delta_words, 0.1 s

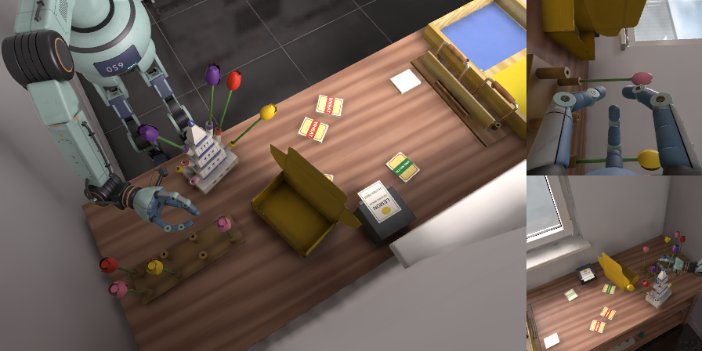R -214 858 222, 95 -2 -30, -17 -85 -50, 28, tips 0 -22 146, 19 11 147, -18 10 146. Base. Camera 1007, -3 93 36, 100 3 0

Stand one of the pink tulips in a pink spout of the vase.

R right 34 down 14 near 23 tipnear 2 ccw 1 tipleft 2 close 1t500500500i500500500m500500500
